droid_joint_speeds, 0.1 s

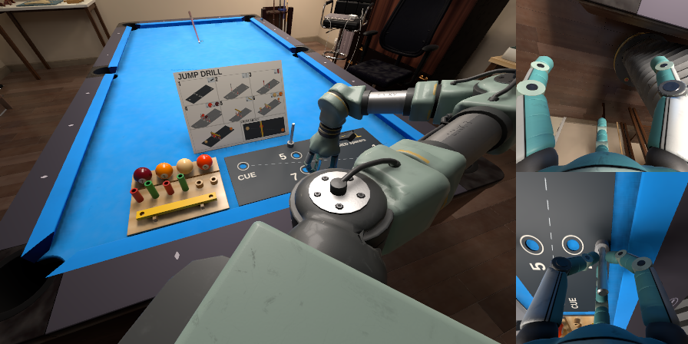R joints 76 125 -95 122 -116 86 43, 123 -576 64, 0 1 -100, -31 95 1, 12, tips 0 -14 146, 13 7 146, -12 7 146. L joints 117 52 -101 122 -107 110 -57, 396 238 225, 0 0 -100, 0 -100 0, 142, tips 0 82 147, 71 -41 147, -71 -41 147. Torso joints 286. Base. Head -60 47. Camera 62 -70 556, 34 -59 -73, -87 -50 0

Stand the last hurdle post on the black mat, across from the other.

[0.00, 0.00, 0.00, 0.00, 0.00, 0.00, 0.00, 0.79, 0.000, -0.039, 0.000, 0.026, 0.014, -0.001, -0.026, 0.024, -0.001, 0.00, 0.00, 0.00, 0.00, 0.00, 0.00, 0.00, 0.00, 0.000, 0.000, 0.000, 0.000, 0.000, 0.000, 0.000, 0.000, 0.000, 0.000, 0.000, 0.000, 0.00, 0.00, 0.00]
